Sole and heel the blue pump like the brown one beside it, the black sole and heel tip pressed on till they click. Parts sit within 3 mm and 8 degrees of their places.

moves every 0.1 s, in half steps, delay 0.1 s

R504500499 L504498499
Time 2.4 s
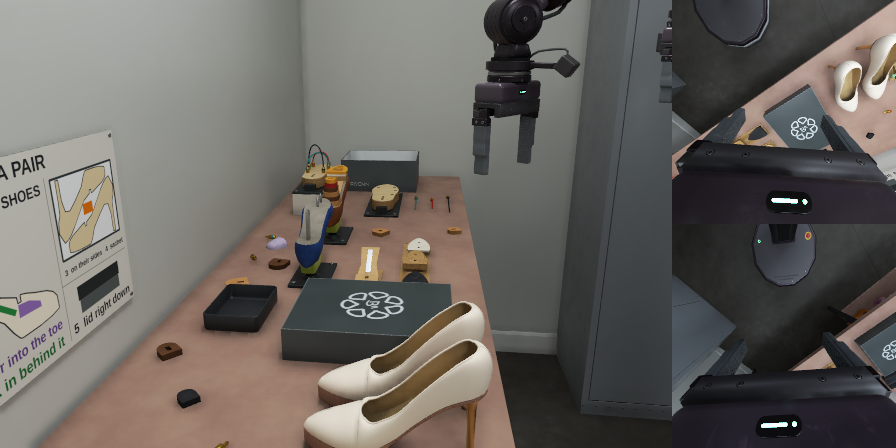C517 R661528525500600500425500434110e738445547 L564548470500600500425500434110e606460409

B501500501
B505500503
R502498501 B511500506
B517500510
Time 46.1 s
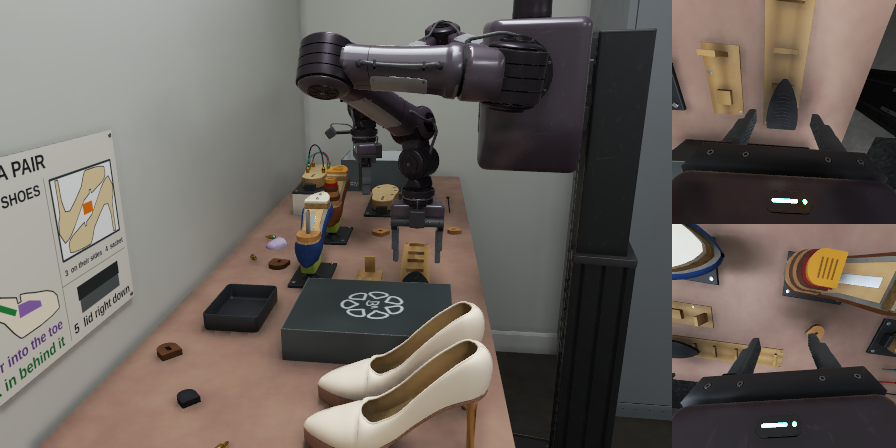C517 R520594620500600500514500599069e578500657 L541612540500600500598500483078e495508494

R546546553500570500500
R546554553500568500500e545528517
R540558545502560501500
R531558534502548501500
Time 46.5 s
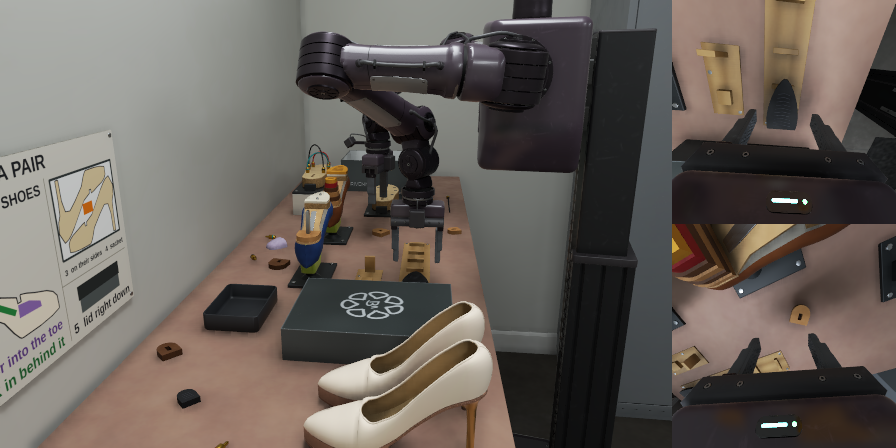C517 R529604631500600499556500583069e590506662 L541612540500600500598500483078e495508494

R520550521500532500500
R509536509500514500500
R504520501502504501500
R501506496
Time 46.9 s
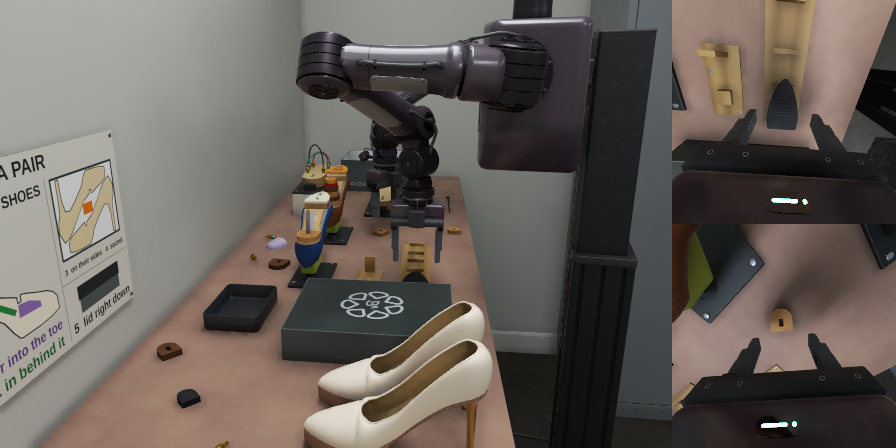C517 R532615635500600500572500569069e591510662 L541612540500600500598500483078e495508494

hold
hold
hold
hold
hold
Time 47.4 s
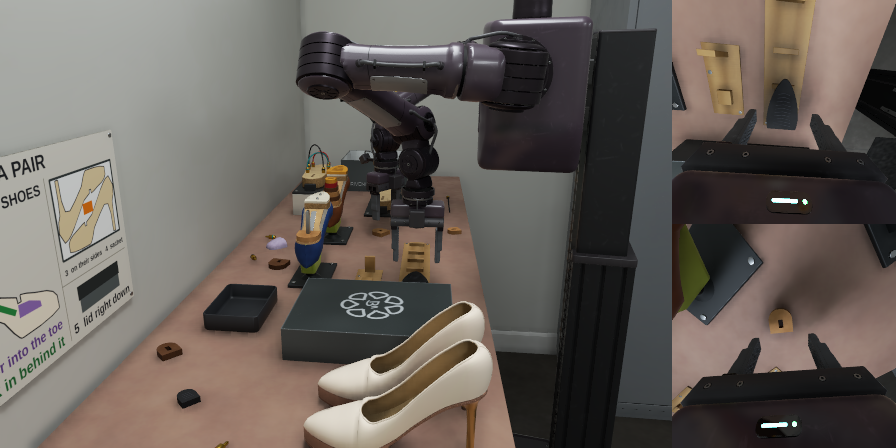C517 R532615635500600500572500569069e591510662 L541612540500600500598500483078e495508494

L499500496
R499496497 L500500494
hold
R501498496
hold
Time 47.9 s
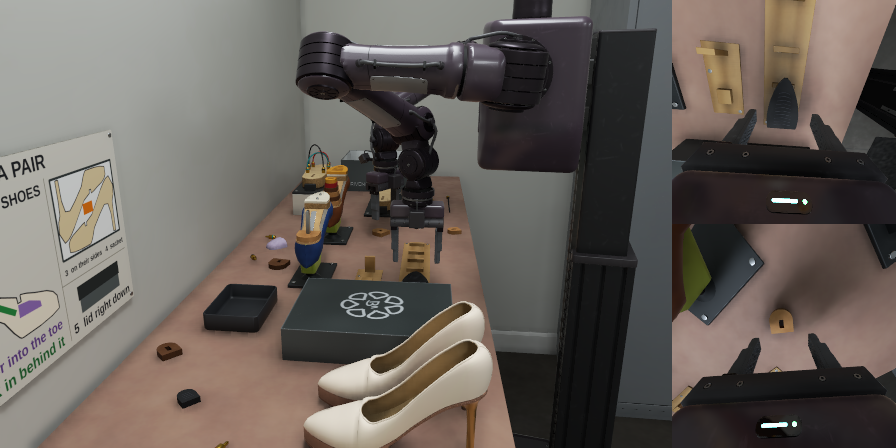C517 R532615635500600500572500569069e591510662 L541613539500600500598500483078e495508493

L501502498
L500512500
L500524500
L500538500
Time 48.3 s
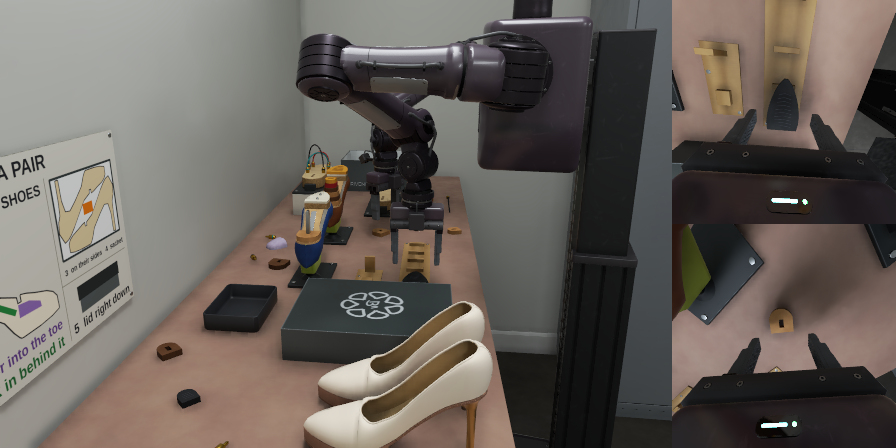C517 R532615635500600500572500569069e591510662 L540615540500600500598500483078e495510494

L500546500
L500538500
L501526498
L501514496
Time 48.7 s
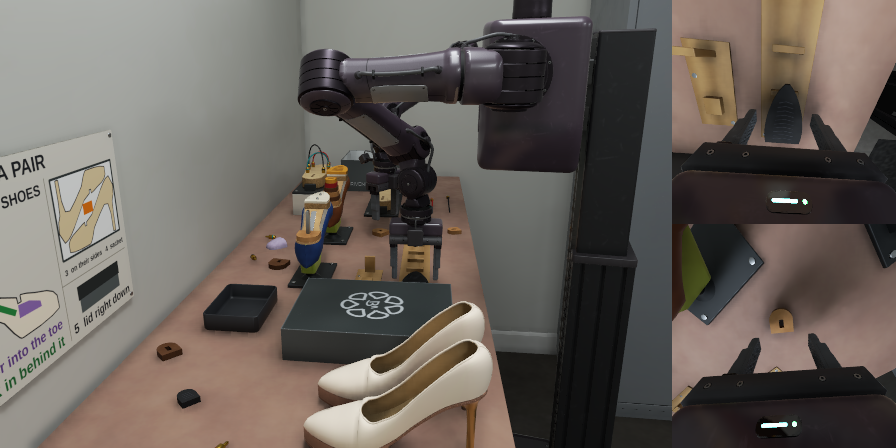C517 R532615635500600500572500569069e591510662 L540624540500600500598500483078e496515496

L501508496
hold
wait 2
L503500499500500500462
R501498498
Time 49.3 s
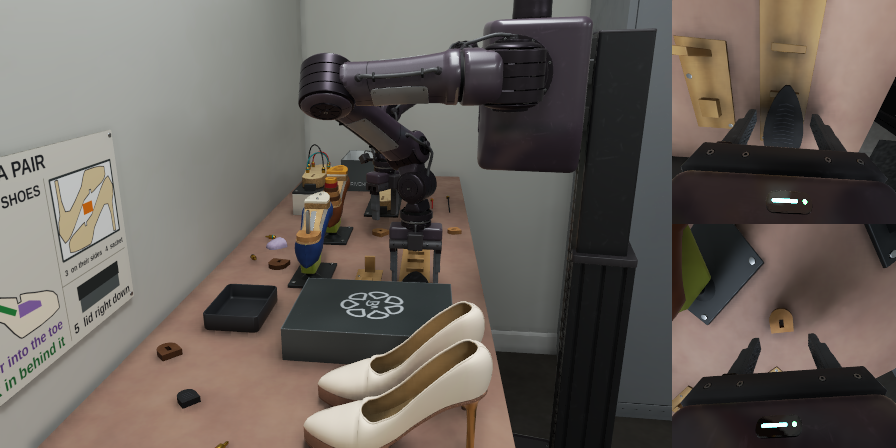C517 R532615635500600500572500569069e591510662 L540625540500600500598500483078e496516496

hold
L501498498
hold
hold
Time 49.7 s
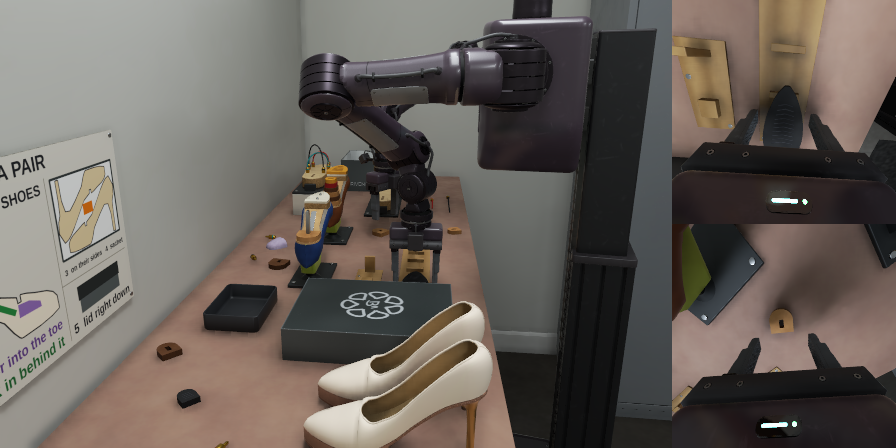C517 R532615635500600500572500569069e591510662 L540625540500600500598500483055e496516496

hold
hold
L501492498
L501478498
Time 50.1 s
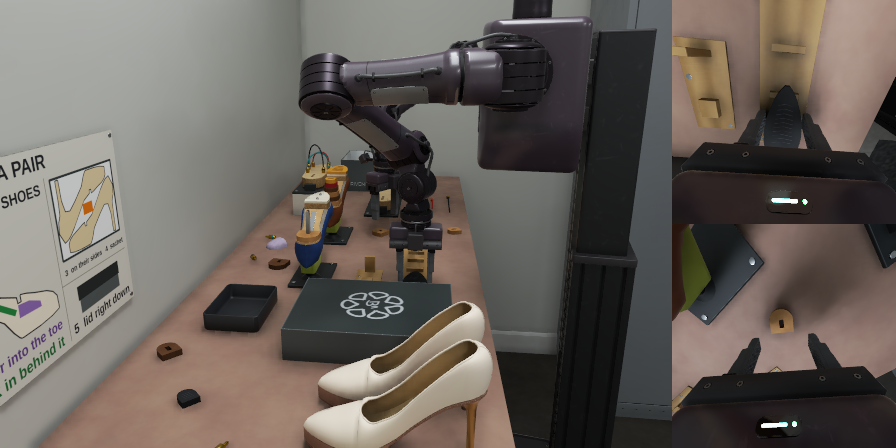C517 R532615635500600500572500569069e591510662 L540624540500600500598500483052e496516496

L498454499
L492428506
L477410520e503434486
L461402534e505426485
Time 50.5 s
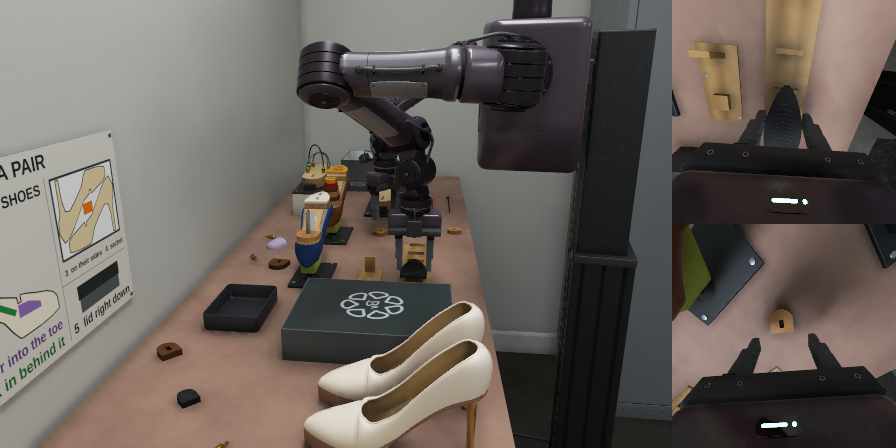C517 R532615635500600500572500569069e591510662 L538613541500600500598500483052e496506493

L446406547e507436485
L432416558e510448495
L427428562e511458506
L423436567e513464519
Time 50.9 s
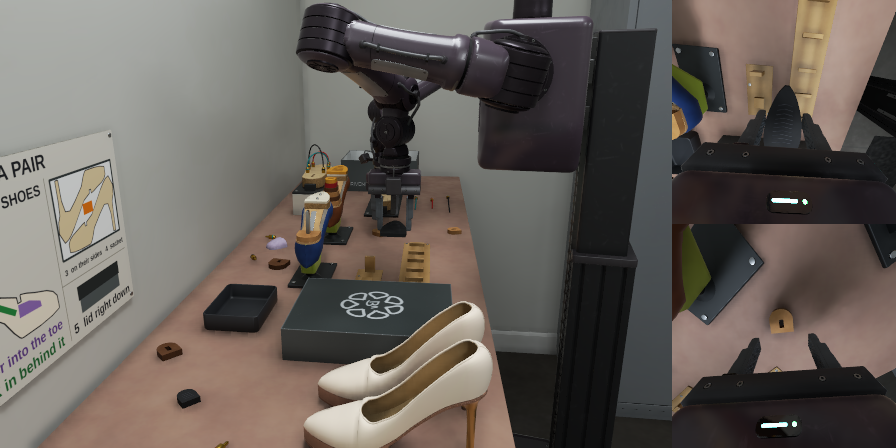C517 R532615635500600500572500569069e591510662 L525593553500600500598500483052e498493492

L418444570
L417450573e519466544
L415458573e527462558
L412466574e527480566
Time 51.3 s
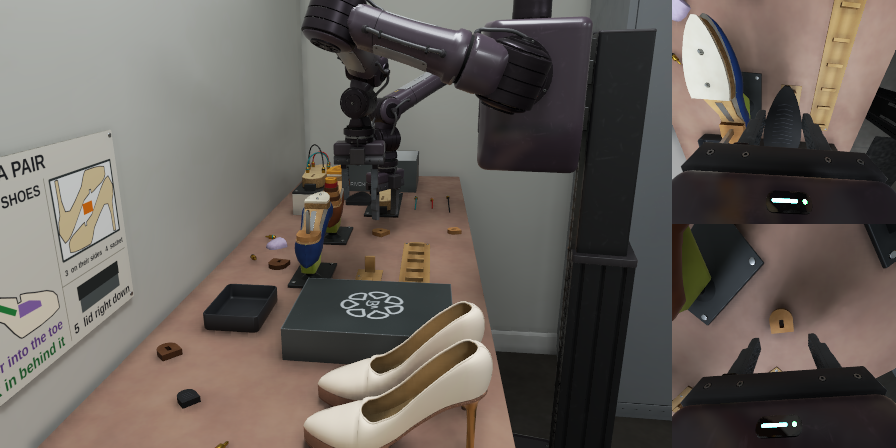C517 R532615635500600500572500569069e591510662 L507581569500600499598500483052e502485501

L418478570e524500567
L430496559e522512566
L451510540
L473516518
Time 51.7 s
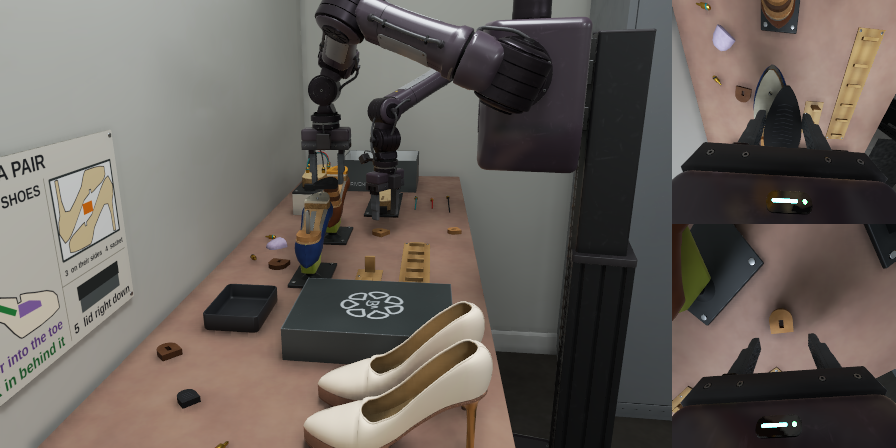C517 R532615635500600500572500569069e591510662 L490578584500600499598500483052e507486515

L491514503
L499508497
hold
hold
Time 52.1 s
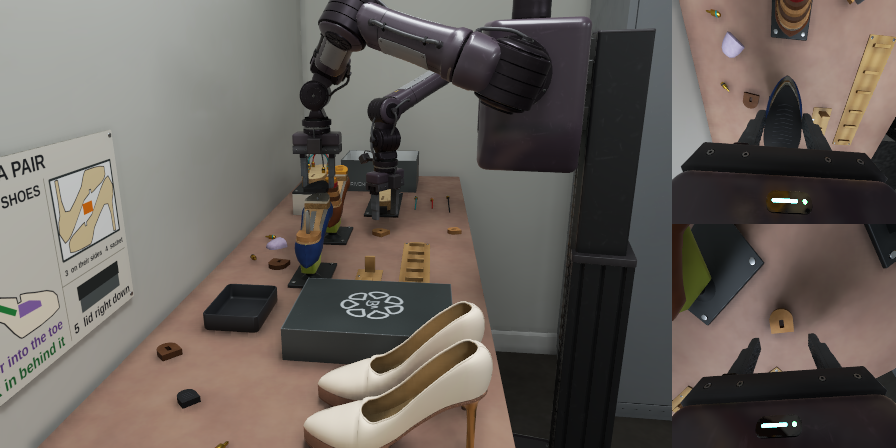C517 R532615635500600500572500569069e591510662 L487581585500600500598500483052e507488516

hold
L503506497500498500500
L506514496
L504518495
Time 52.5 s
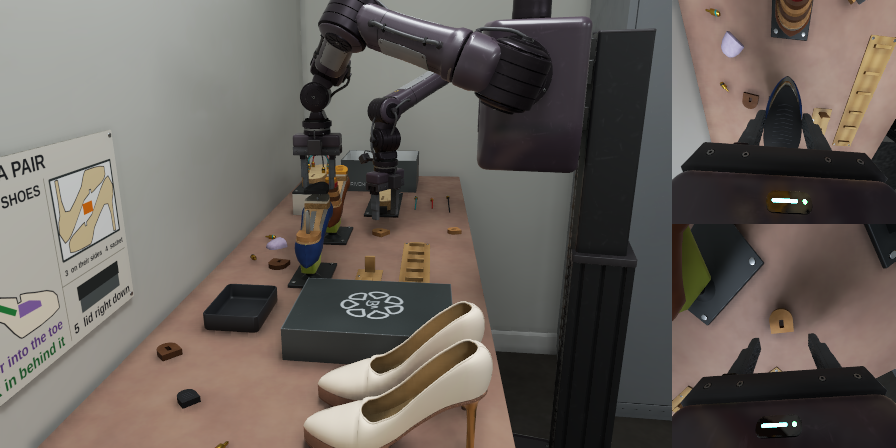C517 R532615635500600500572500569069e591510662 L488583585500600500599500483052e506489516

L501514496
L501510496
L503508497
L503510497
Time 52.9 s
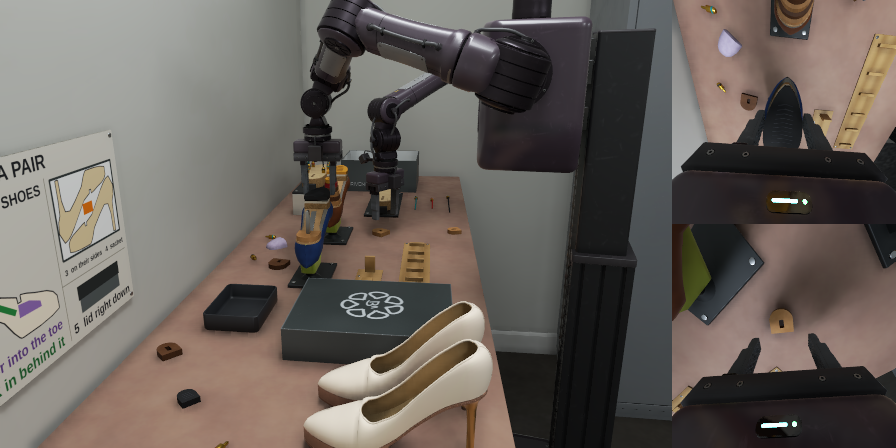C517 R532615635500600500572500569069e591510662 L488586585500600500599500484054e506491516

L501514496
L501520496
L501528496
L501534496
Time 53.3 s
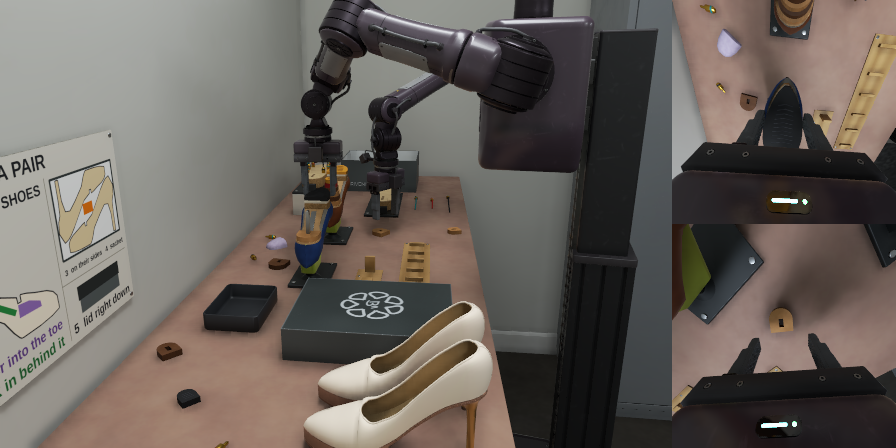C517 R532615634499600500572500569069e591510662 L488586585499600500599500484054e506491517

L501538496
L501538496
hold
hold
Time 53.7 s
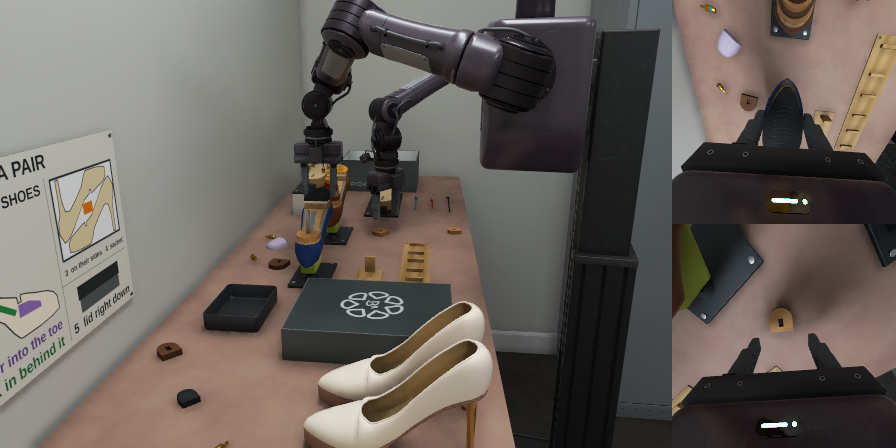C517 R532615634499600500572500569069e590510662 L488587586499600499599501484054e506492518

L502524494
L502516494
L502506494
L502500494
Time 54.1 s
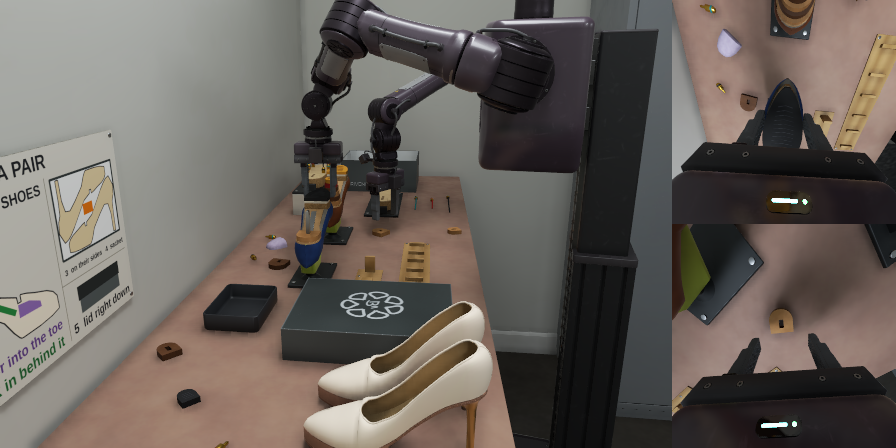C517 R532615635500600500572500569069e591510662 L488587586499600499599501484054e506491517

L502496494
R503496497500500500500 L502494494
hold
hold
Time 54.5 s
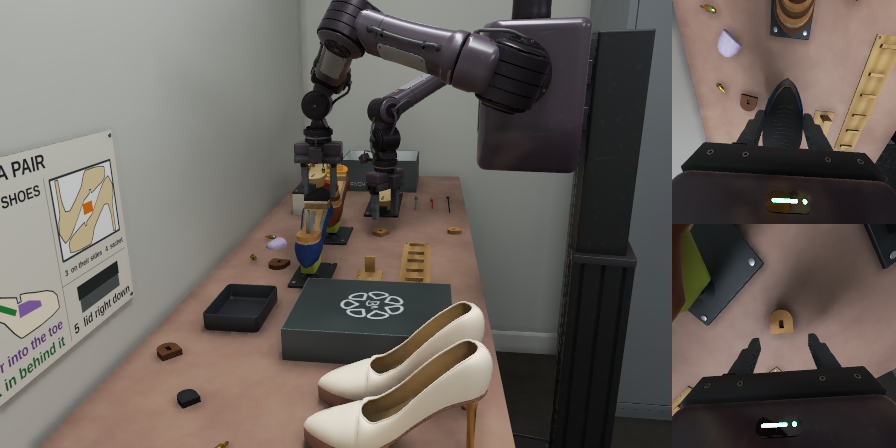C517 R532615635500600500572500569069e591510662 L488587586499600500599501484054e506491516

hold
L502494494501500498518
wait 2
L502494494500500500500
hold
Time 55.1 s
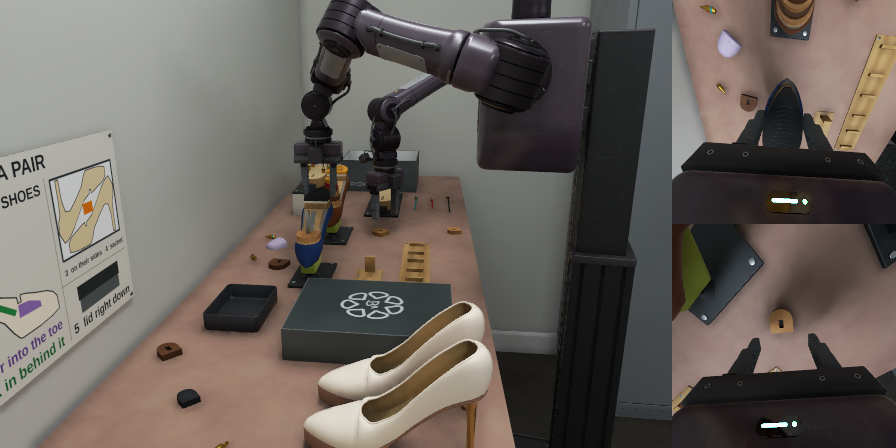C517 R532615635500600500572500569069e591510662 L488586585499600500599501484061e506491516

hold
L501490498
L499476497
L482452492504502499500
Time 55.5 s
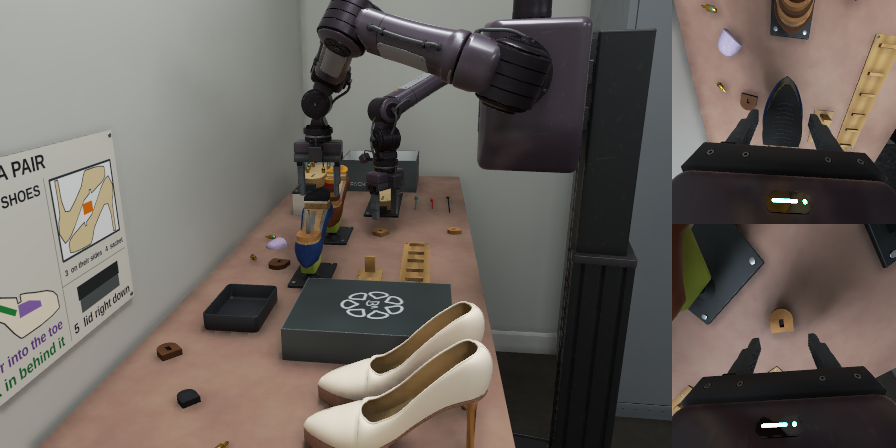C517 R532615635500600500572500569069e591510662 L488584585499600500599501484072e506489516

L451424484511504497500
L423436477516508497500
L408482473521510494500
L415542476523512493500
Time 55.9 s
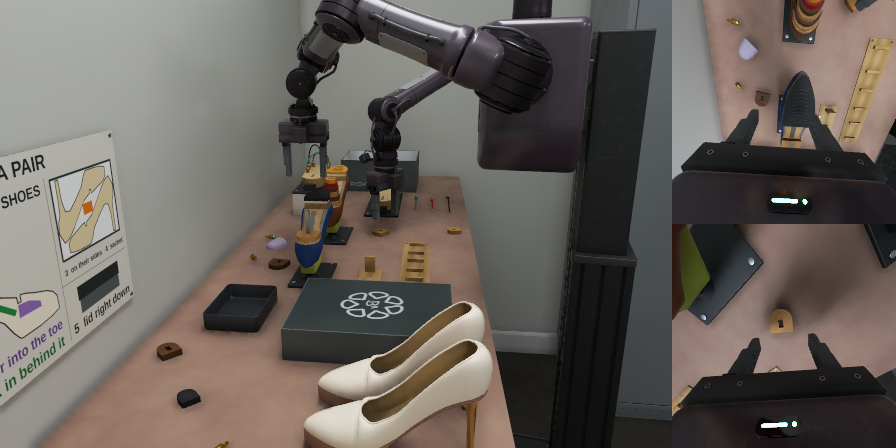C517 R532615634500600500572500569069e591510662 L472573582502599511598500479072e504486507

L442590485525512494500
L468618494525512496500
L484626497523510495500
L494616498518508496500
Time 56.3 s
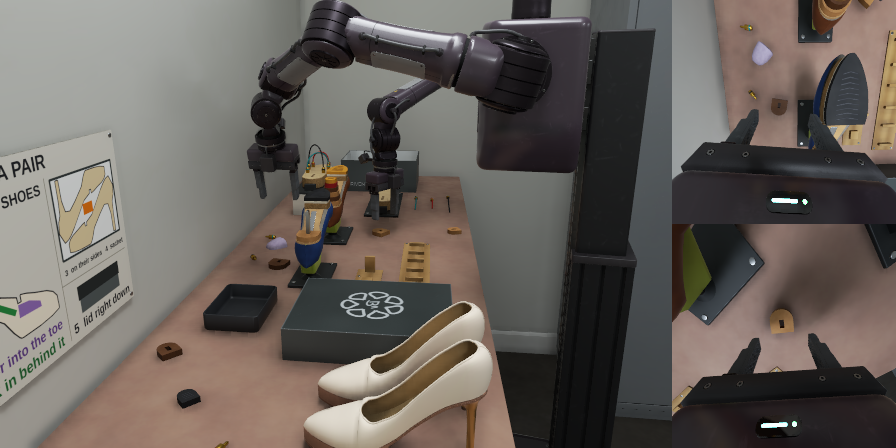C517 R532615635500600500572500569069e591510662 L463593580508596526596500471072e497502500

L500600500514506496500
L502574501511504497500
L504548499
L503524497
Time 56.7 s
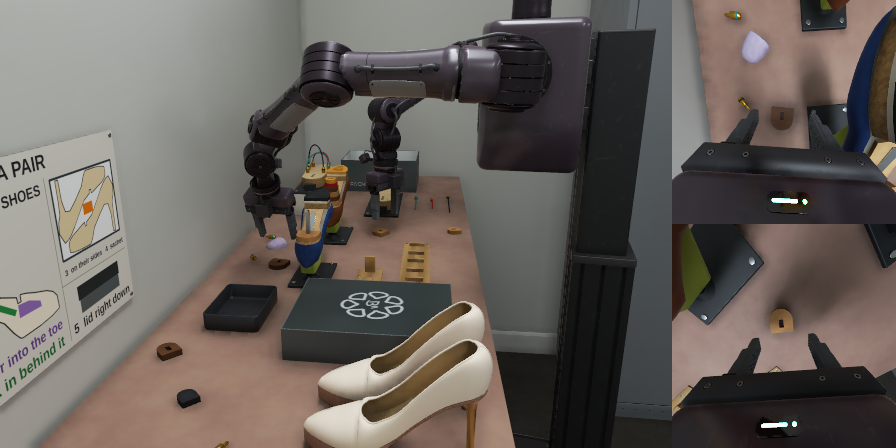C517 R532615635500600500572500569069e591510662 L462612580513593535594500467072e496514500

hold
hold
hold
hold
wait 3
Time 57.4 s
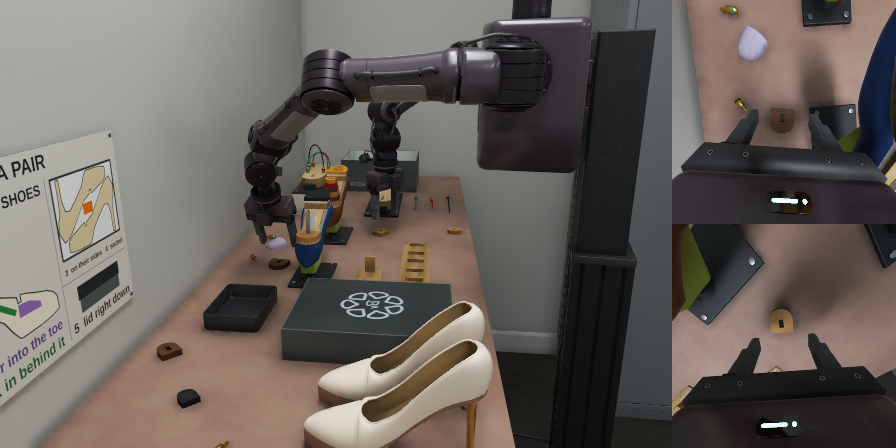C517 R532615635500600500572500569069e591510662 L462614580512593535594500467072e497515500

hold
L503510497500500500492
L501526498
L501540498
L499546497
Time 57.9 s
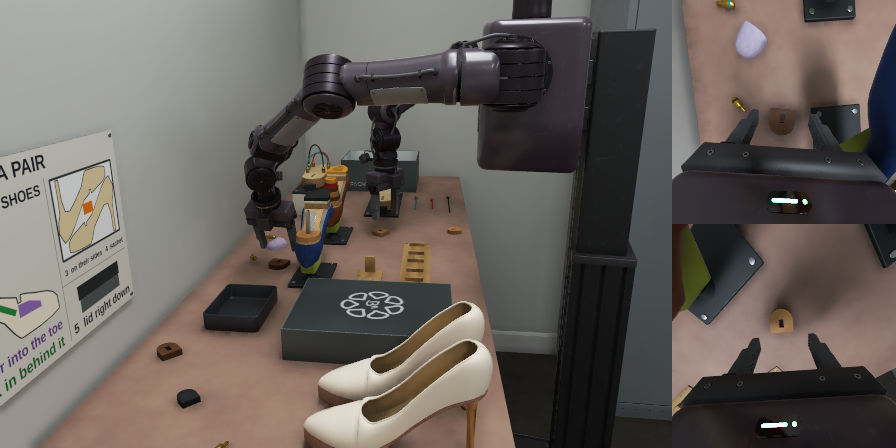C517 R532615635500600500572500569069e591510662 L462621580513593535594500467064e497518502

L499538496
L501524496
L501512496
L503508497
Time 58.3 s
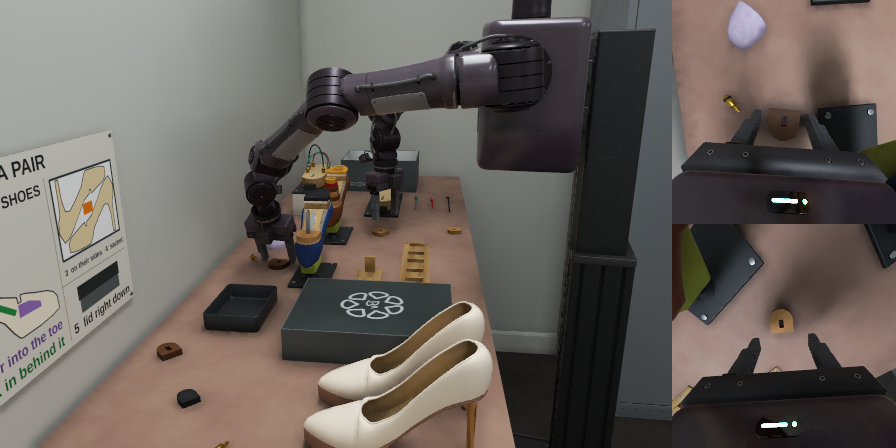C517 R532615635500600500572500569069e591510662 L462626580512593535594500467064e498523504

hold
hold
hold
L501498498500502500472
hold
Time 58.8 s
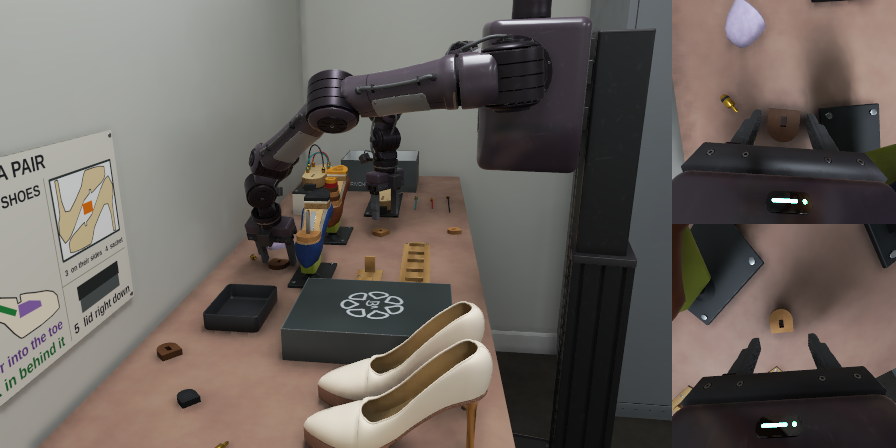C517 R532615635500600500572500569069e591510662 L462627580512593535594500467064e499523505

L503498497
hold
hold
hold
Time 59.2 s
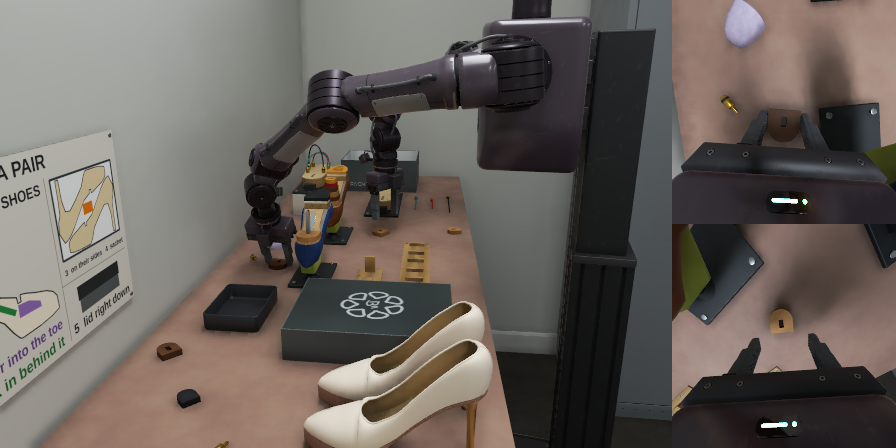C517 R532615635500600500572500569069e591510662 L462627580513593535594500466045e499523505

L503490497
L503476497
L498448499502498501500
L492416504502496501500
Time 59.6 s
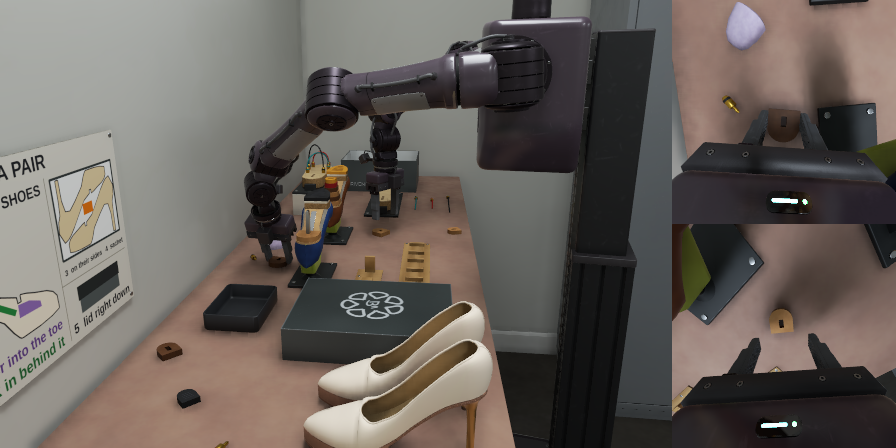C517 R532615635500600500572500569069e591510662 L462623580513593535594500466045e497519503

L489388501500494500500
L495370490498492499500
L508368471501490498500
L526378448501488498500
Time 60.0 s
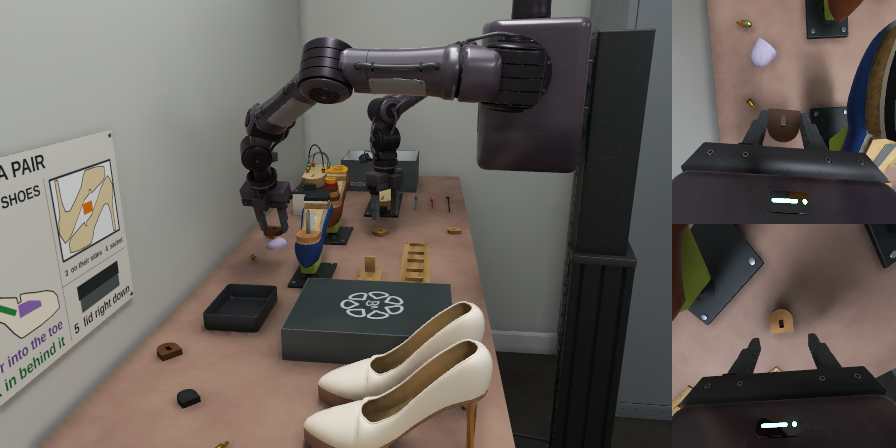C517 R532615635500600500572500569069e591510662 L460598580510593536596501471045e496503493

L545402422501488498500
L563434405498488499500
L572464404498490499500
L571488418501492498500
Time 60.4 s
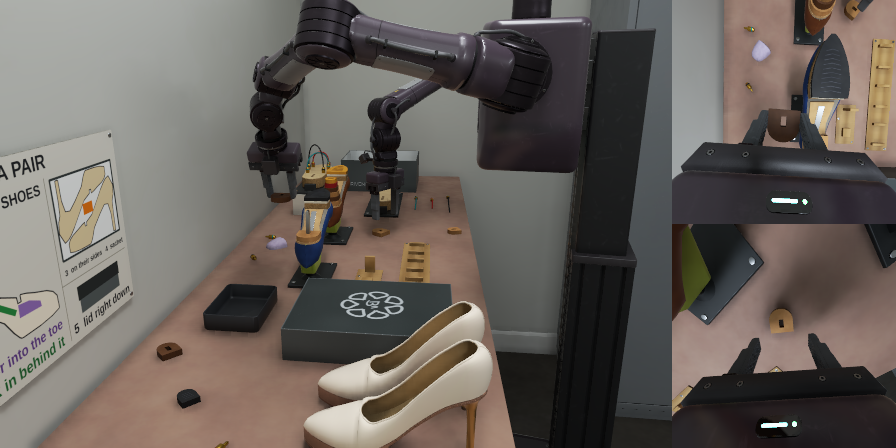C517 R532615634500600500572500569069e591510662 L471579563506593537598501480045e499493468

L558502439
R500500500 L540508463
L521506480
L509504491
